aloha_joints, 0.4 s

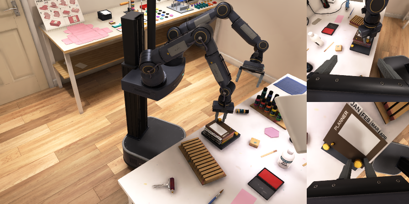R joints -23 60 -32 92 13 35 -114, 510 -173 842, 0 0 -100, -95 -31 0, 31. L joints -3 54 2 67 28 63 69, 590 16 1013, -6 -72 -69, -98 17 -10, 110. Torso joints 573. Base. Camera 623 -1262 1826, -35 69 -64, 89 45 0
[-0.055, 0.949, 0.033, 1.170, 0.488, 1.097, 1.199, 1.00, -0.398, 1.044, -0.562, 1.604, 0.220, 0.612, -1.982, 0.29, 0.573, 0.000, 0.000, 0.000]

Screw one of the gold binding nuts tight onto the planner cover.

[-0.056, 0.949, 0.033, 1.170, 0.488, 1.098, 1.199, 1.00, -0.366, 1.028, -0.518, 1.600, 0.160, 0.615, -2.199, 0.00, 0.572, 0.000, 0.000, 0.000]
